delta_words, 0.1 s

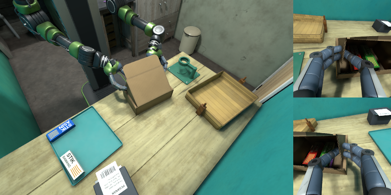R -78 522 420, 59 42 -68, -77 4 -64, 5, tips 0 -13 145, 12 9 146, -12 9 145. L 103 523 526, 35 42 -84, -92 -4 -40, 0, tips 0 7 144, 12 -8 144, -12 -8 145. Base. Camera 1413, 4 82 57, 100 -5 0

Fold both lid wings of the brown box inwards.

R left 13 up 9 away 17 tipaway 0 open 25t500486500i500515501m500514501 L down 2 tipaway 0t500489495i500506498m500510496 B500500500
